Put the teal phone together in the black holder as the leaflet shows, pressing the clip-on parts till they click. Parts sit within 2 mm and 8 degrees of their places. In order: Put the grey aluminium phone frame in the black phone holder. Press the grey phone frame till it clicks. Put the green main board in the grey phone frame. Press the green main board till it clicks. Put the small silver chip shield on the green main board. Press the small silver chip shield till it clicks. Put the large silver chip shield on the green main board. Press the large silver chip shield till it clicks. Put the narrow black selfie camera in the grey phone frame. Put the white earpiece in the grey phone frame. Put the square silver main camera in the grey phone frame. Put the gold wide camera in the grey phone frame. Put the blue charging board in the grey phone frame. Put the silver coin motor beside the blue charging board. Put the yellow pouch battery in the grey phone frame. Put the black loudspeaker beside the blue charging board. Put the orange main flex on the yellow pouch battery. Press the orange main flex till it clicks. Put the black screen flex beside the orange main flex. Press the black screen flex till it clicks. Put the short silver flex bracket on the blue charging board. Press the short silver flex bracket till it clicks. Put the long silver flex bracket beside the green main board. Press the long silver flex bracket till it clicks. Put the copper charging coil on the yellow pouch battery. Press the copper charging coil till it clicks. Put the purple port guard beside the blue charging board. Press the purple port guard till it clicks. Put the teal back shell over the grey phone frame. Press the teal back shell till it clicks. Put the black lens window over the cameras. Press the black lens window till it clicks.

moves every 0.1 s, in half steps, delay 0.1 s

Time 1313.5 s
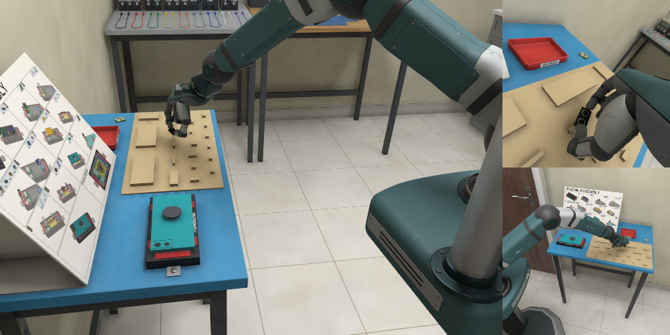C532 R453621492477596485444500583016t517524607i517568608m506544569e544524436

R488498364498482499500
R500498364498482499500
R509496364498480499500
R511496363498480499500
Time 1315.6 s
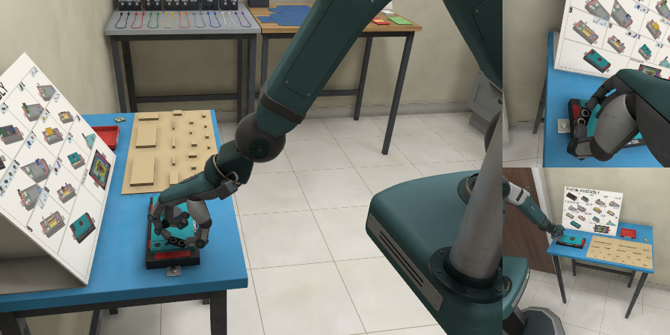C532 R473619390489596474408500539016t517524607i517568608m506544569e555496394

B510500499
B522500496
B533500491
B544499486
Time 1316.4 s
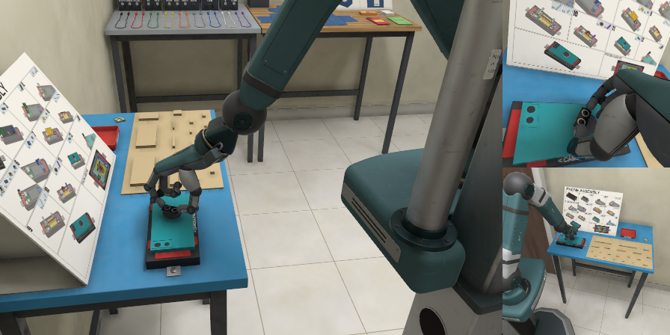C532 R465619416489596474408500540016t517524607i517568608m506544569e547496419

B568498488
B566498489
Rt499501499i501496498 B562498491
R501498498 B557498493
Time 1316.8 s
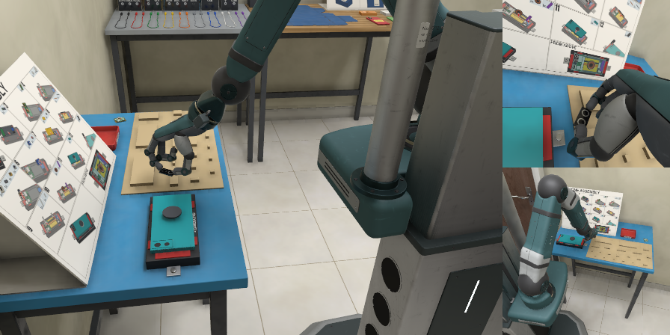C532 R458619448488596475410500543016t517524607i517568608m506544569e540496448

B550498494
B541498497
B530498499
B518499501
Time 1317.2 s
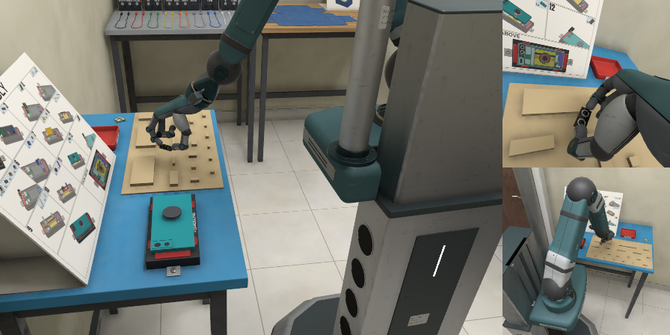C532 R454619473488596475411501546017t517524607i517568608m506544569e536496470

B507499504
B501499510
B500499520
R500500500 B500499533
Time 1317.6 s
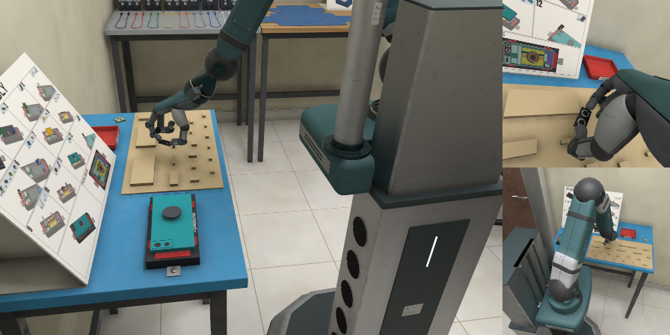C532 R452619475488596475410500544017t517524607i517568608m506544569e534496474

B501499546
B501499558
R501500498 B501499567
B501499573
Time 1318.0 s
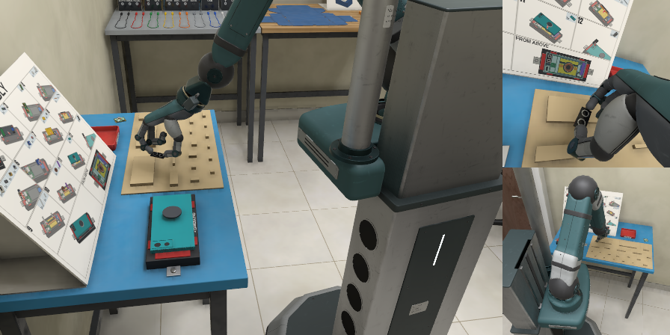C532 R451619458491596473405500533017t517524607i517568608m506544569e532496468

B501499576
B501499576
B501499574
B502499569
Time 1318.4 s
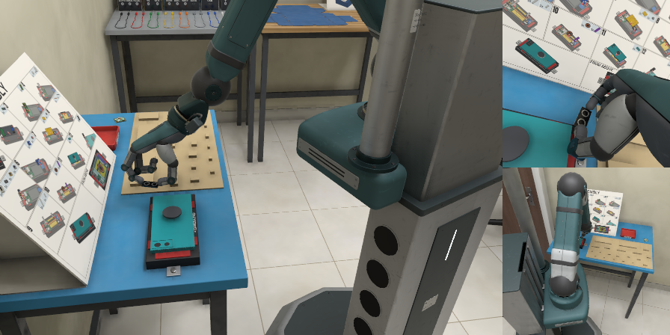C532 R453619429497596472401500511017t517524607i517568608m506544569e531496456

R500500500499498502500 B502499562
B501499553
R502500501500500500500 B501499542
B501498528
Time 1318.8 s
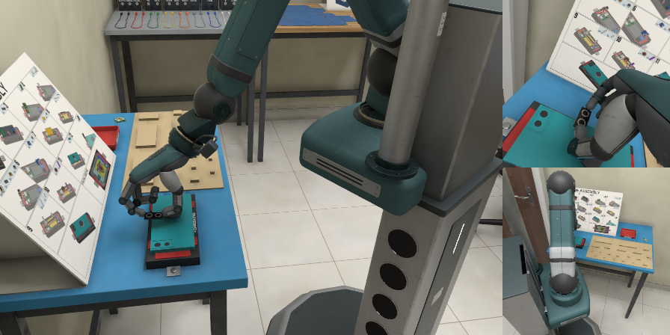C532 R460619405502596472400500492017t517524607i517568608m506544569e531496446

R499498502 B501498513
R497500503
R499500502
hold
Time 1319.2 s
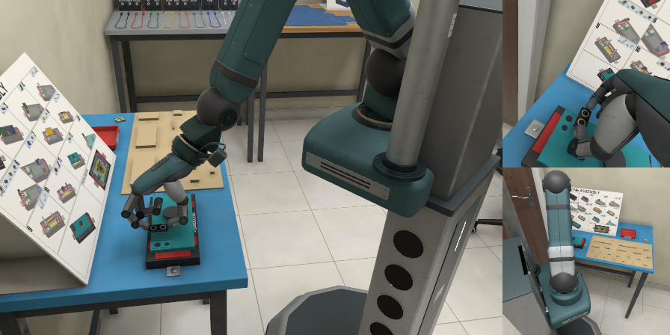C532 R463619399503596472401500487017t517524607i517567608m506544569e532496443

hold
R508512488498498499500 B500500500
R513522477498496499500
R510524480
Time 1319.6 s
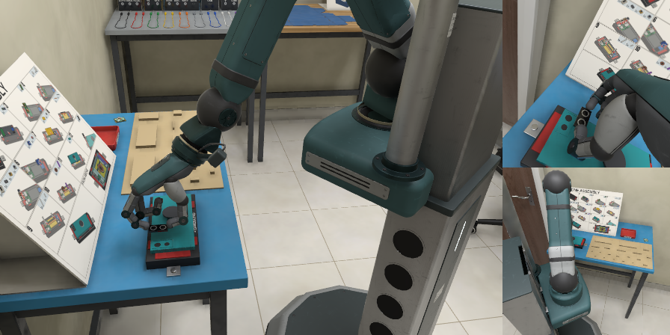C532 R463620398504596472401500487017t517524607i517567608m506544569e531497442

R505516489
R503508497
R503502499
hold
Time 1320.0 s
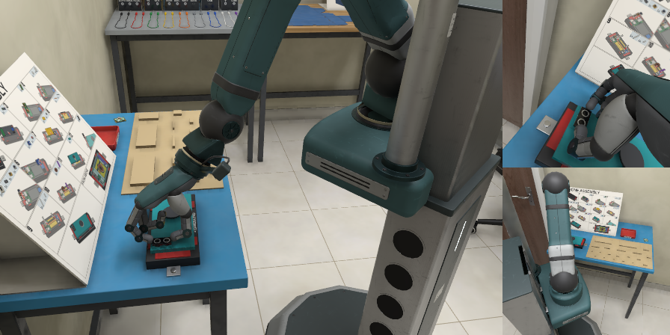C532 R465624395504596472401500485017t517524607i517567608m506544569e529499440

hold
R500500500
hold
R501502498
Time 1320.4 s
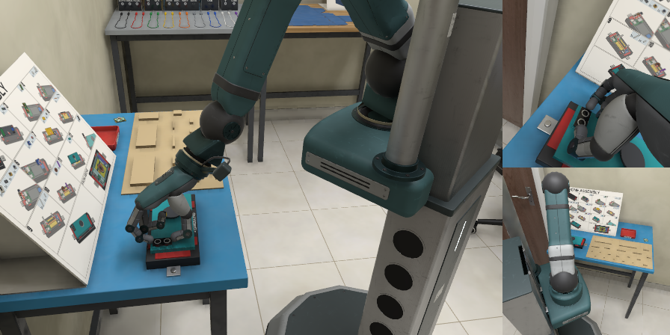C532 R465624395504596471401500485017t517524607i517567608m506544569e529499440

R500504500
hold
R502500501
hold
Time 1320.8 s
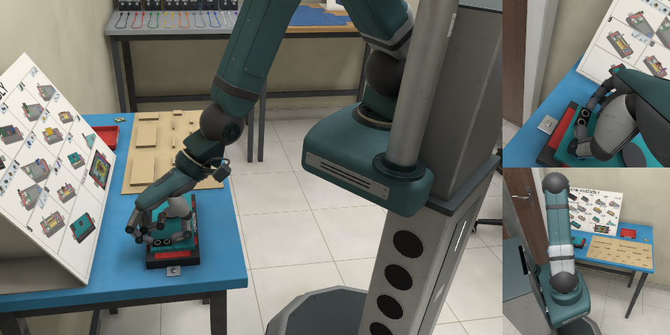C532 R465625395504596471401500485017t517524607i517568608m506544569e529499440

hold
R500500500i500497499
Rt500501500i500499500
Rt500499500i500501500
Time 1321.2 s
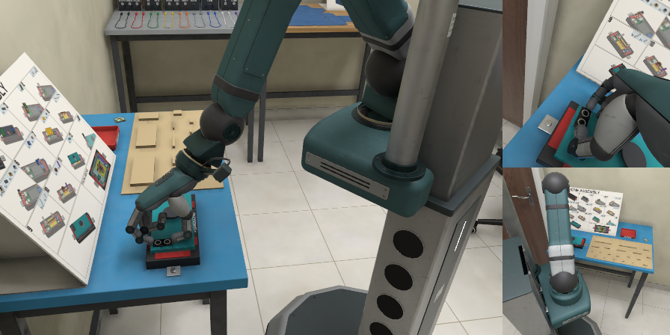C532 R465625395504596471401500485017t517524607i517568608m506544569e529499440

Rt500496500i500503500
Rt500495501i500504500
Rt500498500i500504500m500500502
Rm500500504
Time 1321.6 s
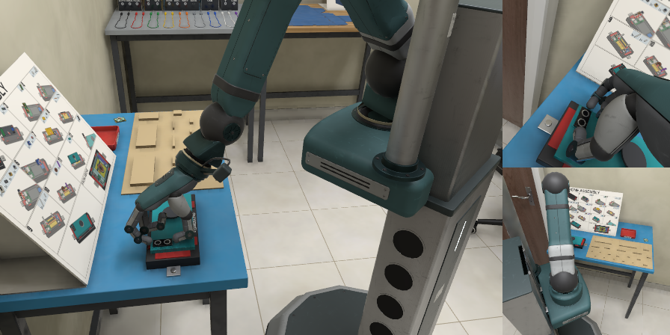C532 R465625395504596471401500485022t517520607i517571608m506544569e529499440

Rm500500504
Ri499501500m500500503
Rm500500502
hold
hold
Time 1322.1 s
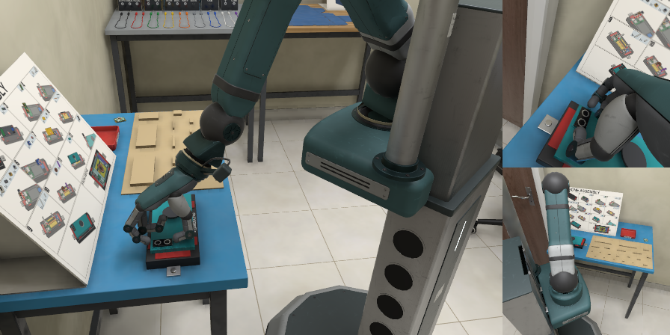C532 R465625395504596471401500485023t517521607i516573608m506544574e529499440

R500494500
R500488500502498501500t501505500i501495500
R500488500513484504500
R500492500525468508500i500495500
R500496500530460511500t500502500i501495500
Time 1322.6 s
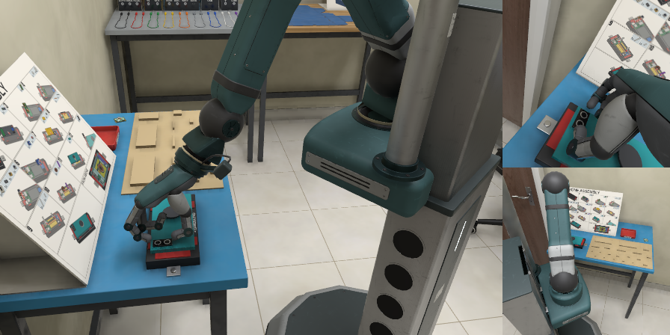C532 R465623395505597475402500480018t517524607i517569608m506544574e530498440

R500498500528460511500i501495500
R500498500523468507500t500502500i501495500
R500498500517476505500t500503500i500495500
R500498500510486503500t500504500i500495500
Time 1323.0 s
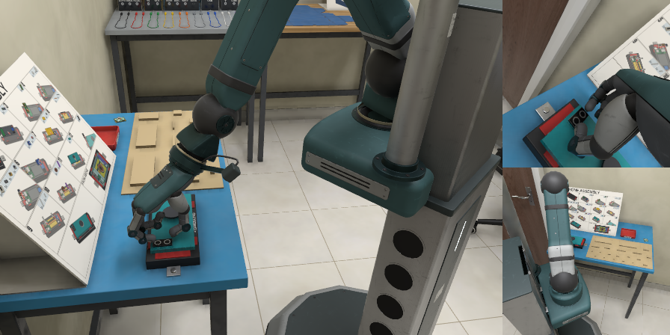C532 R465623396502600496411500455012t517526607i518564608m506544574e531498440

Rt500504500i500495500
Rt500504500i500495500
Rt500504500i500495500
Rt501504500i501495500
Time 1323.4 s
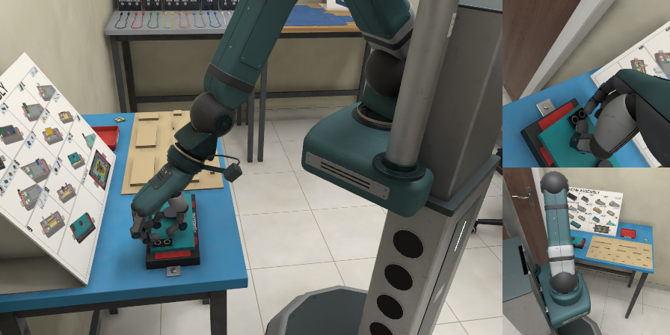C532 R464622396501600500414501449004t517531607i518558608m506544574e531498440

Rt501504499i501495499
R502506501t500504499
R502512501
R501516503t500503500i500499500
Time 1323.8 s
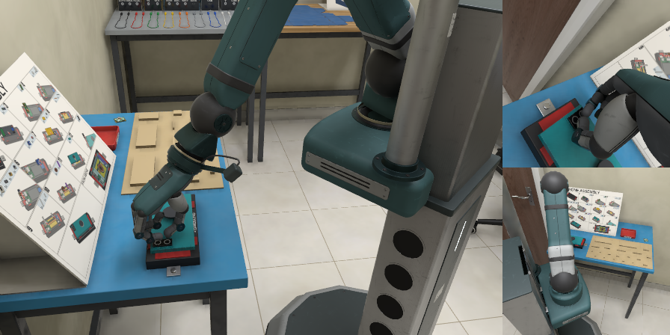C532 R465623396501600500414501449000t518536606i519552608m506544574e531498440

R501516503t500503500
R503518503t500504500
R505522506
R505524506t500504500
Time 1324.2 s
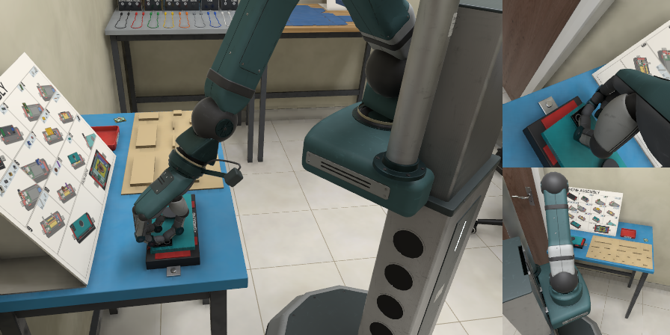C532 R465625396500600500414500449000t518539606i519551607m506544574e530499439

R505524506
Rt500503501
Rt501503498i500497499m500500499
R501516503t501508495i501493496m500500497
R499506502t502512493i502489494
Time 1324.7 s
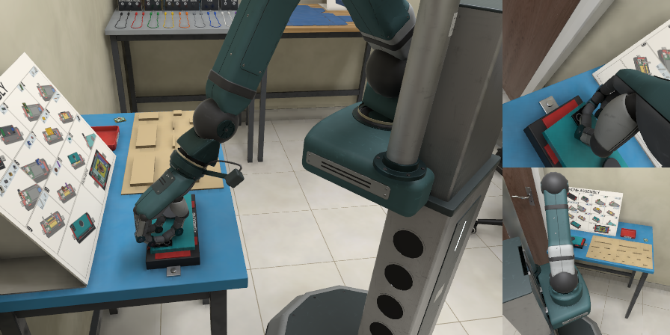C532 R465625396499600499414499450000t517541605i519552606m506544574e529499439

R499496502m500500497
R500488500m500500497
Rt502512493i502489494m500500497
R500494500i502489493m500500497
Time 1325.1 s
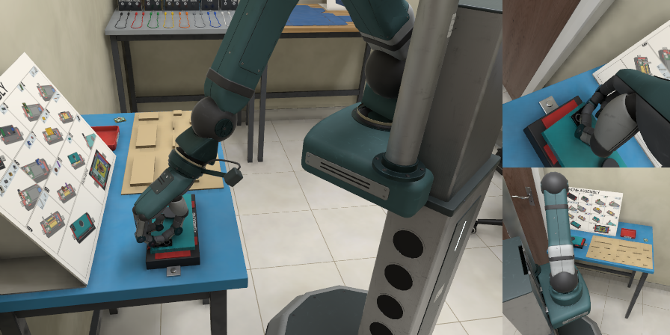C532 R465624396501600500414501449000t518541605i520551606m507544570e530499439

Rt502513492m500500497
Ri502488493m500500497
R500496500m500500497
R500480500t502512493i502490494m500500497
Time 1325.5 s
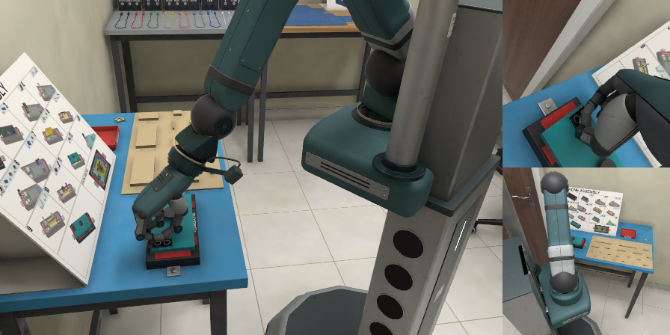C532 R465623396501600500414501449000t518541605i520551607m507544566e531498440

R503460503t501509495i501493496
R524444518t500500501i500502501m500500501
R547438531t498483508i497520508m500500506
R566436544t496471509i496533509m500500508
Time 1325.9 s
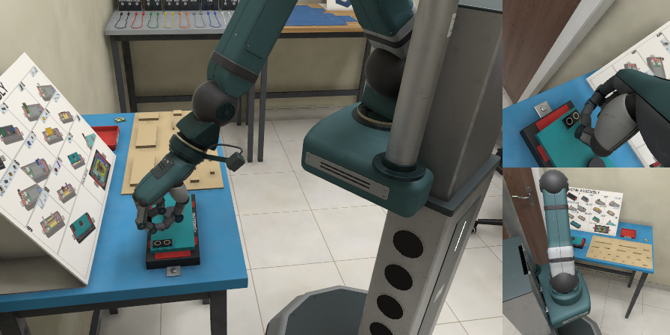C532 R467616398501600500414501449000t517541606i520551607m507544564e536494443

R579438550i496530507m499501507
R580440552t498482502m499500505
R576442551501502498500i499505500
R560456542m500499502
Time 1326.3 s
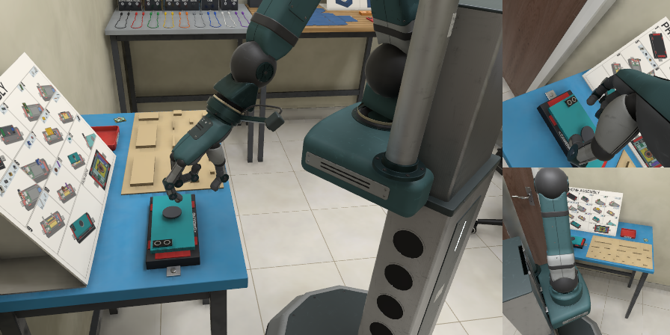C532 R482603407500600500414500449037t514513615i515584617m506544572e555484455

R544470528t501499500
R522486515i500499500
hold
hold
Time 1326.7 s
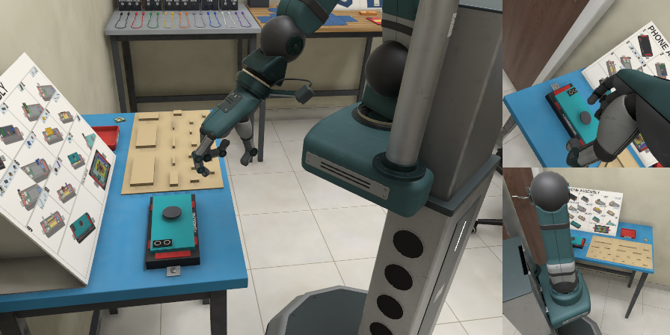C532 R492596414500600500413500450040t515509615i515585617m506543574e569482463

R500500500500500500500
hold
hold
hold
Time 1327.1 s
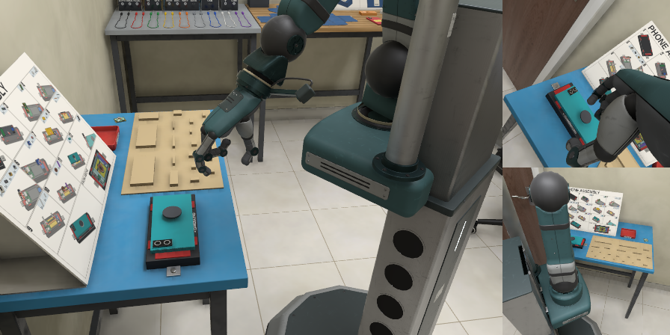C532 R492596414500600500413500450040t515509615i515584617m506543574e570482463

hold
hold
hold
hold
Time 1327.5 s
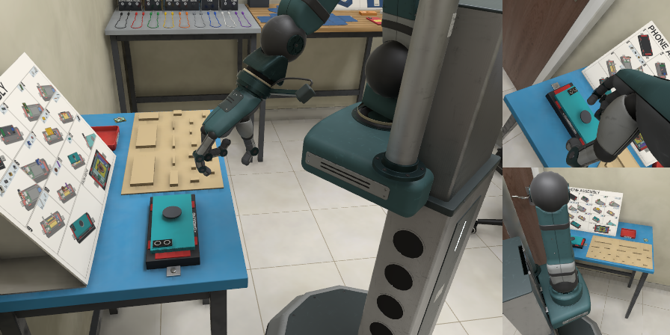C532 R492596414500600500413500450040t515509615i515584617m506543574e570482463

hold
hold
hold
hold
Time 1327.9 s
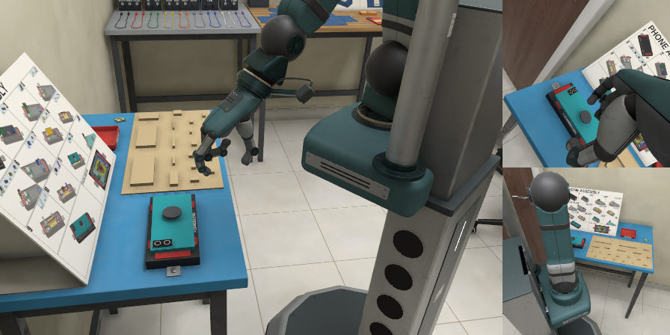C532 R492596414500600500413500450040t515509615i515584617m506543574e570482463

done
